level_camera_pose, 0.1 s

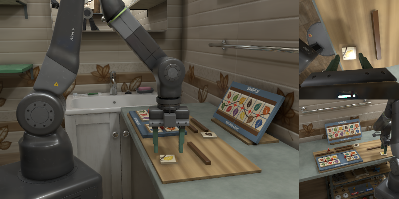R 52 316 764, 0 100 0, 100 0 2, 60. Base. Camera 1215, 0 22 98, 100 1 0
R513579441500600500600500502060 B500500500

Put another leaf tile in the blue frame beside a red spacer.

hold
